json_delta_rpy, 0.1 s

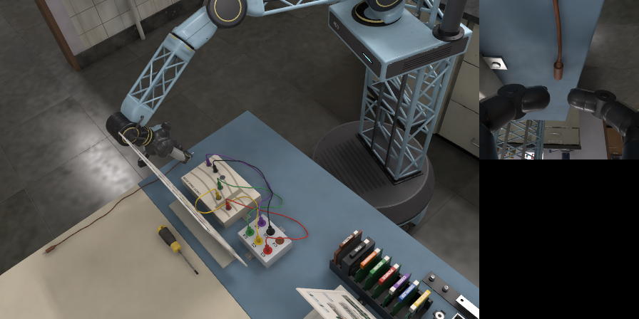R 808 41 41, -53 -17 -83, 31 -95 0, 17, tips 0 -22 158, 30 124 157, 0 19 160, -30 125 157. Base. Camera 817 1086 1157, -12 -63 -77, -93 34 -13

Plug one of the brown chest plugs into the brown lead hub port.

{"arm": {"position": {"x": -0.4, "y": -0.9, "z": -0.4}}}
